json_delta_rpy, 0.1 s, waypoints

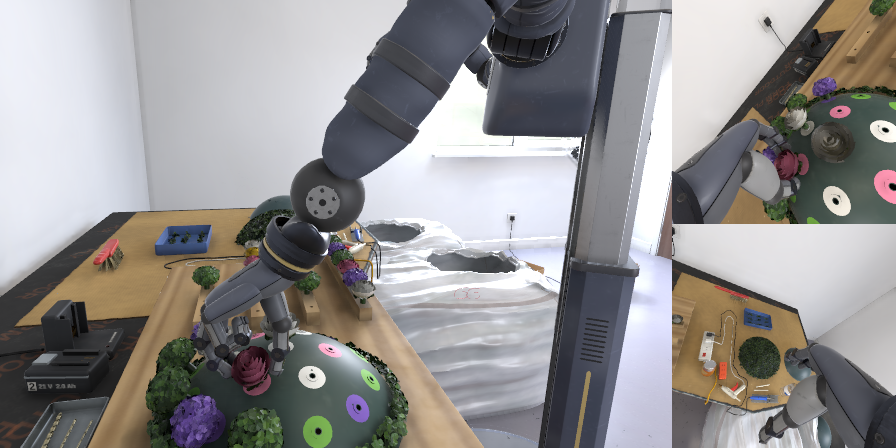R 456 -393 603, 0 0 -100, 100 0 0, 96, tips 15 -12 123, 21 106 124, 4 106 125, -13 107 122, -28 104 102. L 328 619 193, -6 -1 -100, -97 -22 6, 40, tips 15 -18 125, 24 -72 125, 6 -73 125, -10 -42 56, -22 -41 51. Base. Camera 71 1004 471, 36 -90 -24, -93 -37 1

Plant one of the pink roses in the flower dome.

{"right": {"position": {"x": -0.5, "y": -0.7, "z": -0.7}}, "left": {"position": {"x": 2.6, "y": 6.1, "z": 30.2}, "rotation": {"roll": 0.2, "pitch": -0.1, "yaw": 0.1}, "grip": 0.67, "thumb": {"thumb_x": -0.1, "thumb_y": 12.7, "thumb_z": 0.0}, "index": {"index_x": 0.0, "index_y": -14.4, "index_z": 0.0}, "middle": {"middle_x": 0.0, "middle_y": -14.5, "middle_z": 0.0}, "ring": {"ring_x": 0.0, "ring_y": 0.5, "ring_z": 3.5}, "little": {"little_x": 0.0, "little_y": 0.5, "little_z": 3.0}}}
